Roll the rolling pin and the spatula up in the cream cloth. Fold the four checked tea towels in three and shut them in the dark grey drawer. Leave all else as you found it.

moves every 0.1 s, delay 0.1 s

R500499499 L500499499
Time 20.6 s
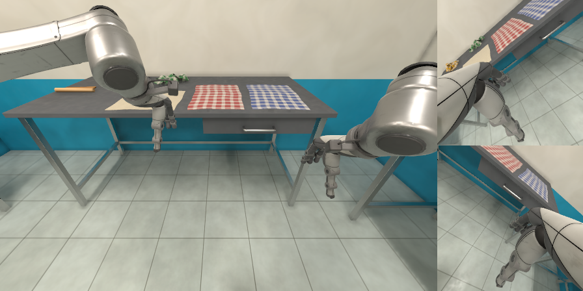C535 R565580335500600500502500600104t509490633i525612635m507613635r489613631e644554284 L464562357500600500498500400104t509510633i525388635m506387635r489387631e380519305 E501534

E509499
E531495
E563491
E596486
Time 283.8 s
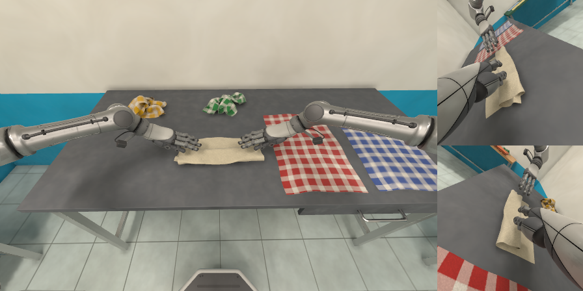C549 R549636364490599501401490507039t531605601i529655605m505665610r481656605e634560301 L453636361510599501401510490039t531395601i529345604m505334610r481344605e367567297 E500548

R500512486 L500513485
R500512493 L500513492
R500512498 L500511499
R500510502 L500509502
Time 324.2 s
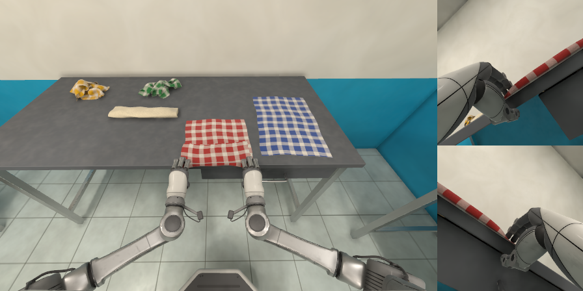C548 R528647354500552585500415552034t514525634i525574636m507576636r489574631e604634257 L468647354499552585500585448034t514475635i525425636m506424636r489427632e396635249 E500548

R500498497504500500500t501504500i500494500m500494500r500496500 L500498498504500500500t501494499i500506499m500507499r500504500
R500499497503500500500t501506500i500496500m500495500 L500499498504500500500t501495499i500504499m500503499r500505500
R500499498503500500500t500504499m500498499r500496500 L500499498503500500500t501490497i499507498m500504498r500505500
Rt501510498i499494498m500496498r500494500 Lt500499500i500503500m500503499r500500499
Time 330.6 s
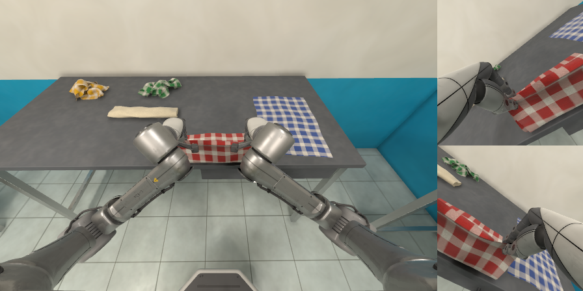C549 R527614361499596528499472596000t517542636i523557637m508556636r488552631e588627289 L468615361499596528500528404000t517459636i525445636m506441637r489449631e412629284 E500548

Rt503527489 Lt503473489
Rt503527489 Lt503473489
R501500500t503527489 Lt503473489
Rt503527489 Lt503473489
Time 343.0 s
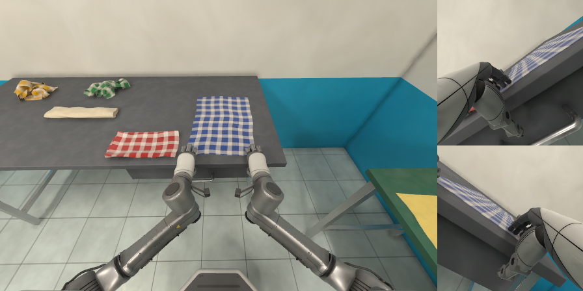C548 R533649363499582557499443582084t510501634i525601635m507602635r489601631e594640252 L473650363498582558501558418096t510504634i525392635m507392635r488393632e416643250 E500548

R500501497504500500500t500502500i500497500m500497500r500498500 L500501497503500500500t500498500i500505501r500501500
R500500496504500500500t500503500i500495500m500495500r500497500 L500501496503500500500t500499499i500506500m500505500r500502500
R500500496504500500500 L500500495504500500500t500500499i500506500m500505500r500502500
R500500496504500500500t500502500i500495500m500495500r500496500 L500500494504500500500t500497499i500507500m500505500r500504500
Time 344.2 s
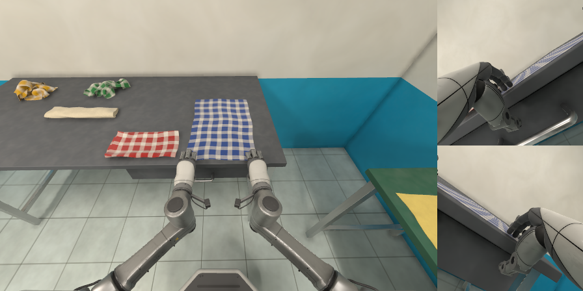C548 R533649360499571571499429571064t512510634i525591635m507591636r489589631e592641242 L473650359498571571501571429070t512491634i525405635m507405635r489407632e416643241 E500548

R500499497504500500500t501503500i500495500m500495500 L500499496504501500500i500506500m500505500
R500500497504500500500t501504500i500495500m500494500r500496500 L499499496504500500500t501496500i500506500m500505500r500504500
R500500496504500500500t501504500i500495500m500494500 L499499496503500500500t501496500i500506500m500505500r500504500
R500500496504500500500t501504500i500495500m500494500r500496500 L500499496503500500500i500506500m500505500r500504500
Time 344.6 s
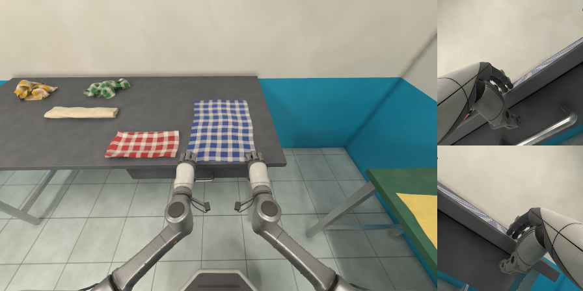C548 R533649359499566575499425566056t513514634i525586635m507587636r489584631e592641240 L473649358499566575501575434059t513485634i525411635m507410635r489412632e415643240 E500548

R500499497503500500500t501504500i500495500m500494499 L500499496504500500500t501496500m500505500r500504500
R500499497503499500500t501504500i500495500m499494499r500496500 L500499497504500500500i500505500m500505500r500504500
R500500497504499500500t501504500i500495500m499494499 L500499497504500500500t500497500i500505500m500505500r500504500
R500500497504500501500t501504500i500495500m500494500r500496500 L500499497504500500500t500497500i500505500m500505500r500504500
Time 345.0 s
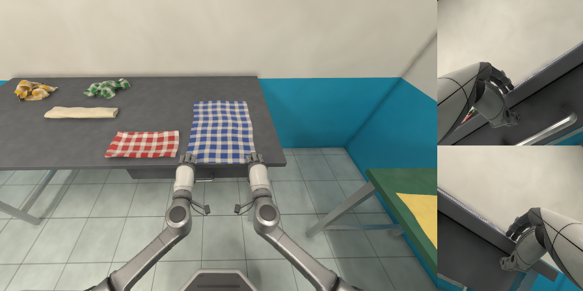C548 R533648358499562578498422562046t513519634i525582635m507582636r489580631e593641239 L473649357499562578501578438050t513481634i525415635m507415635r489417632e414643239 E500548

R500499497504500501500t501504500i500495500 L500499497504500500500m500505500r500504500
R500499497504500500500t501504500i500494500m500494500r500496500 L500498497504500500500t500497500i499505500m500505500r500505500
R500499497504500500500t501504500i500494500m500494499 L500498497504500500500t500497501m500505500
R500499497504500500500t501504500i500493500m500493499r500496500 L500498497504500500500t500497501i500504501m500506500r500505500
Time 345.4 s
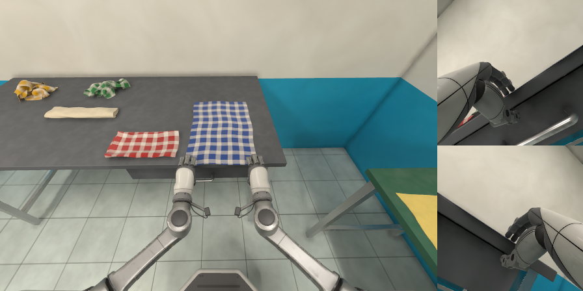C548 R533648357498557582499418557038t514524634i525578636m507578636r489576631e594641239 L473648356498557582501582443042t514478634i525420635m507420636r489422632e412643238 E500548

R500499498504500500500t501504500 L500498497504500500500t501496500i500504500m500506499
R500499498503500500500t500502499i499496499m500498499r500496500 L500499497504500500500t501495500i500505500m500506500r500505499
R500499497503500500500t501509498i499492498m499496499r500495500 L500499497504500500500t501495500i500506500m500506500
R500499497504500500500t500502500i500494499r500497500 L500498497504500500500t501496500i500505500m500506500r500505500
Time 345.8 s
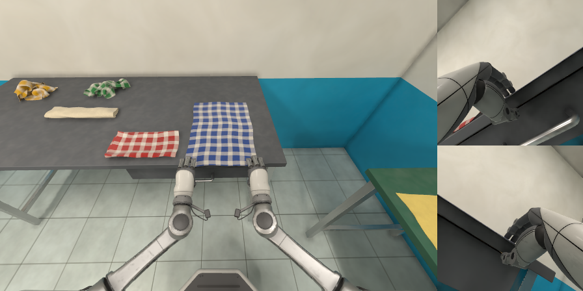C548 R533647356498552585499415552029t515529634i525574636m507574636r489571631e596640239 L473648355498552585501585448033t515473634i525424636m507425636r489427632e411642239 E500548

R501499498504500500500t500501501i500494500m500495500r500497500 L500498497503500500500t501495500i500506500m500507499r500504500
R501498498504500500500t500500501i500495500m500496500r500496500 L500498498503500500500t501496500i500507499m500507499r500505500
R500497498t500503500i500493499m500495500 L500497498t501496500i500507499m500507499r500504500
R500496498t501504500i500493499m500495500r499495500 L500496497t501496500i500507499m499506499r500504500
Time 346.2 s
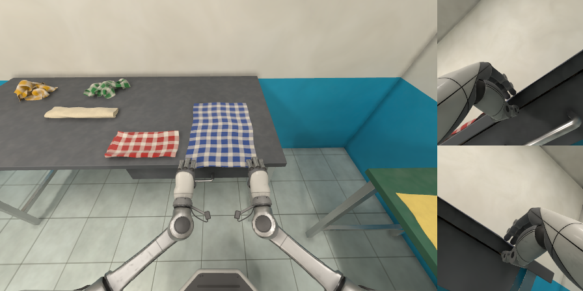C548 R533647355498547588499412547022t515532634i525570636m506570635r489567632e597640240 L473646354498547588501588453021t516467634i525430636m507431636r489433631e410642240 E500548

R500495497t501504500i500493499m500495500 L500496497t501496500m499506500r500504500
R500495497t501503500i499494500m500495500r500495500 L500495497t501496500i500505500m500506500r500504500
R500495498t501504500i499495500m500495500r500494499 L500495498t501496500i500505500m500506500r500505500
R500496499i500495500m500495500r500494499 L500496499t501496500i500504500m500506499r500505500
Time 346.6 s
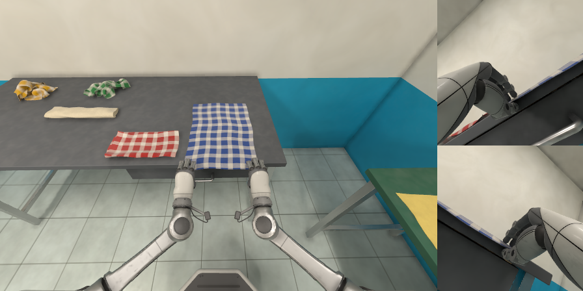C548 R533645354498547588499412547010t516537634i525562635m506563635r488562632e598640239 L473645353498547588501588453009t516463634i525437635m506438636r489438631e410642239 E500548

Rt501504501i500494500m500495500r500494500 Lt501496500i500505500m500506499r500505500
Ri500494500m500494500 Lt501496500i500505500m500505500r500505500
Rt501505500i500494499m500494500r500495500 Lt501495500i499506500m500505500r500506500
R500499499t501507499i500494498m500494499 Lt501494500i499507499m500506499
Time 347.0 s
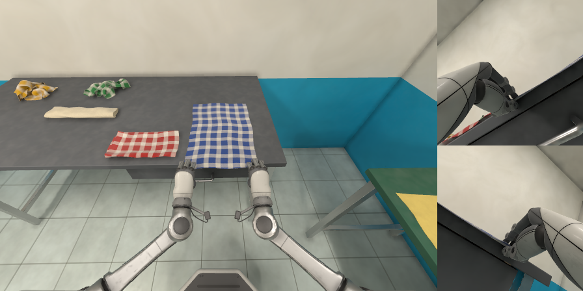C548 R533644354498547588499412547001t517540635i525557636m506558636r489555632e598640239 L473644353498547588501588453001t517459635i526442636m507443636r489444632e410642239 E500548

Rt501508499m500494499 Lt501493499m500503498
Rt501510497i498495498m500495497 Lt501491497i499506498m500505498
Rt502518494i496490496m499492496 Lt502482494i497510497m499508497
Rt503526490i495485494m499490495 Lt503474490i496514494m499510495
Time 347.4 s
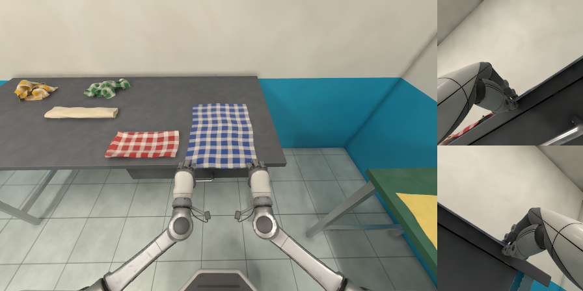C548 R533644354498547588499412547000t517541636i526555636m507556637r488551631e598640239 L473644353498547588501588453000t517459636i526445636m507444637r489449632e410642239 E500548

Rt503526490 Lt503473489i496515494m499510495
Rt503526490i497485494 Lt503474490
Rt503526490m499490495 Lt503474490
Rt503526490 Lt503474490
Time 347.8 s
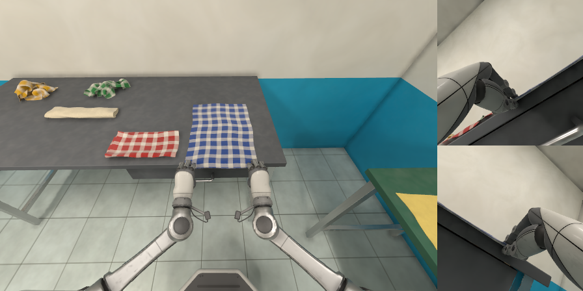C548 R533644354498547588499412547000t517541636i524554636m507556637r488551631e598640239 L473644353498547588501588453000t517458635i526445636m507445637r489449632e410642239 E500548

Rt503526490 Lt503474490
Rt503526490 Lt503474490
R500499499499500500500t503526490 L499500498t503474490
R500495494497500500500t503526490 L500495494498500500500t503474490m498510495
R500490489495500500500t503526490 L500490489495500500500t503474490
R501485484495500500500t503526490 L500485485494500500500t503474489
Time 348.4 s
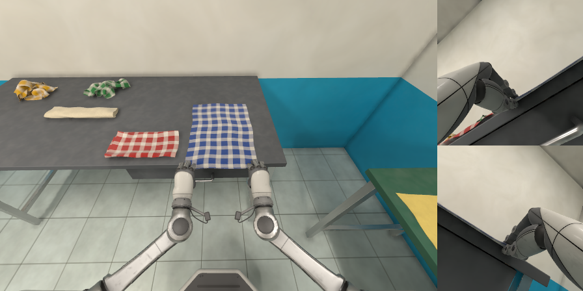C548 R533643352498550587499413550000t517541636i524554636m507556637r488551631e597640237 L473643351498549587501587451000t517457635i526445636m506446637r489449632e410642237 E500548

R500483483495500500500t503526490 L500483483494500500500t503474489
R500482485493500500500t503526490e495501486 L500482484493500500500t503474489e505501485
R500481487492501500500t503526490 L499482486492500500500t503475490
R500481488491501500500t503526490 L499481488491500500500t503475490
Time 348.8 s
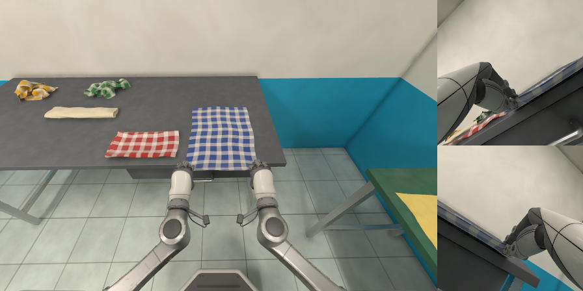C548 R533636346498558581499418558000t517541636i524554636m507556637r488551631e595640230 L473636345499558581501581442000t517457635i526445636m506446637r489449632e412642230 E500548

R501480489491500499500t503526490 L500480489491499500500t503475490
R501480491491500499500t503526490 L500480492491499500500t503475490
R500480495491500500500t503526490 L500480495491500500500t503475490
R500480501490501500500t503526490 L499479501490500500500t503475490
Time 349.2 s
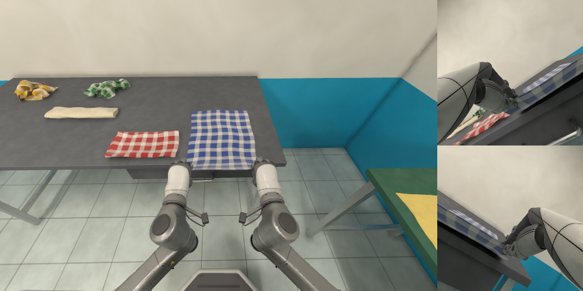C548 R533628342498569573499427569000t517541635i524554636m507556637r488551631e593641229 L473628341499569573501573431000t517457635i526445636m506446637r489449632e417644228 E500548

R500480506489501499500t503526490e494503535 L499479506489499500500t503475490
R500479510488500499500t503526490e493502544 L500480510489499500500t503475490
R500479513488500500500t503526490e489500548 L500480513489500501500t503475490
R500481516489500500500t503526490 L500481516488500500500t503475490e515498550
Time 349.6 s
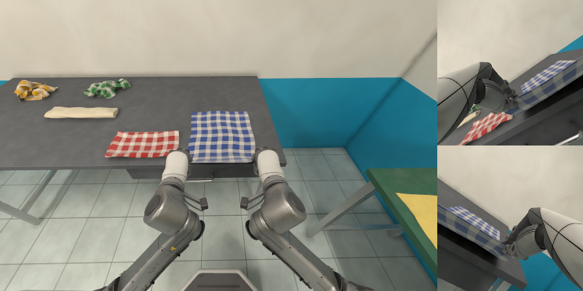C548 R533620345498580560499440580000t517542635i524554636m507556637r488551631e590642243 L473621344499580560502560420000t517457635i526445636m506446637r489449632e423645239 E500548

R500484519488500499500t503526490 L499484519488500500500t503475490e507492557
R499487523487500499500t503526490 L499487523487500500500t503475490e502488561
R499489527487501499500t503526490 L499490527487500500500t503475490e505485558
R500491527487501499500t503526490 L499491527486500500500t503475490e504482554
